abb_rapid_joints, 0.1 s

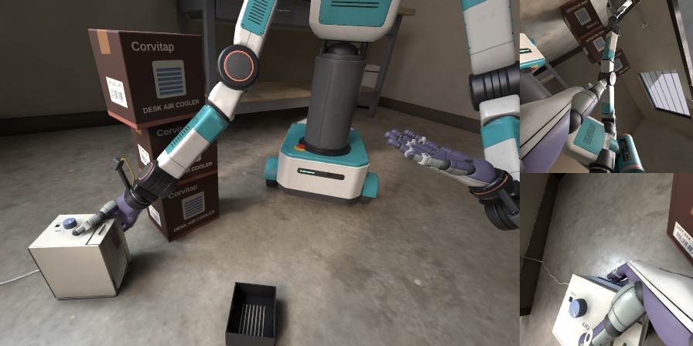R joints 54 4 69 30 64 15 32, 576 -539 136, 82 -46 -36, -57 -51 -65, 93, tips 19 -14 121, 21 103 119, 4 105 123, -12 106 119, -28 101 98. L joints 25 31 -20 69 151 -111 77, 419 187 456, 4 -35 94, 33 89 32, 27, tips 56 -104 74, 27 -141 92, 5 -150 97, -17 -142 92, -40 -121 80. Torso joints 9. Camera 919 -44 575, -85 -19 -49, -24 97 5
T_ROB_R: MoveAbsJ [53.7,3.7,69.1,29.6,64.3,15.1,32.2], vmax, fine, tool0;
T_ROB_R: g_MoveTo 93.1;
T_ROB_R: Set_thumb [18.8,-13.5,121.2];
T_ROB_R: Set_index [21.2,103.4,119.1];
T_ROB_R: Set_middle [4.3,104.9,123.2];
T_ROB_R: Set_ring [-12.4,106.0,118.8];
T_ROB_R: Set_little [-27.8,101.4,98.5];
T_ROB_L: MoveAbsJ [25.3,30.9,-20.1,69.0,150.6,-110.6,76.8], vmax, fine, tool0;
T_ROB_L: g_MoveTo 26.6;
T_ROB_L: Set_thumb [55.7,-103.6,74.4];
T_ROB_L: Set_index [26.9,-140.6,91.6];
T_ROB_L: Set_middle [4.9,-149.7,97.2];
T_ROB_L: Set_ring [-17.2,-141.7,92.3];
T_ROB_L: Set_little [-40.0,-121.0,80.2];
Set_torso [8.8];

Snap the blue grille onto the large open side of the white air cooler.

T_ROB_R: MoveAbsJ [53.5,4.9,66.1,26.4,62.8,17.2,35.8], vmax, fine, tool0;
T_ROB_R: g_MoveTo 88.1;
T_ROB_R: Set_thumb [-2.1,-1.1,120.7];
T_ROB_R: Set_index [21.3,104.1,119.4];
T_ROB_R: Set_middle [4.3,105.3,122.9];
T_ROB_R: Set_ring [-12.2,103.8,119.2];
T_ROB_R: Set_little [-27.8,101.8,98.8];
T_ROB_L: MoveAbsJ [25.3,30.9,-20.1,69.1,150.6,-110.4,76.9], vmax, fine, tool0;
T_ROB_L: g_MoveTo 26.7;
T_ROB_L: Set_thumb [55.3,-103.7,74.4];
T_ROB_L: Set_index [26.8,-140.6,91.7];
T_ROB_L: Set_middle [4.7,-149.0,97.8];
T_ROB_L: Set_ring [-17.1,-141.6,92.4];
T_ROB_L: Set_little [-40.0,-120.5,79.9];
